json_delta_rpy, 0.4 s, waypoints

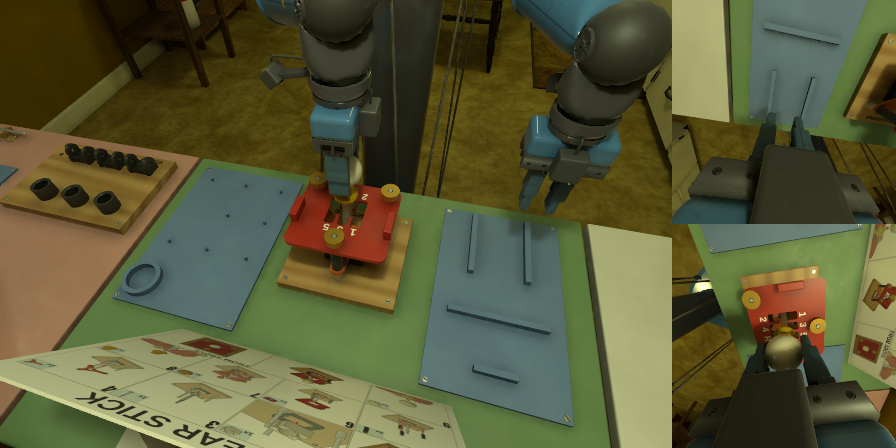R 371 6 196, 0 0 -100, 100 5 0, 46. L 312 276 147, 0 0 -100, -1 -100 0, 24. Base. Camera 738 123 558, -59 -22 -77, -28 96 -6

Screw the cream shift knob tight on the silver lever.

{"right": {"position": {"x": 1.4, "y": 0.2, "z": 0.1}, "rotation": {"roll": 0.3, "pitch": -0.4, "yaw": -54.9}, "grip": 0.41}, "left": {"position": {"x": 0.8, "y": -0.3, "z": 0.1}}, "base": {"forward": -0.2, "left": -0.3, "turn_left": 0.0}}
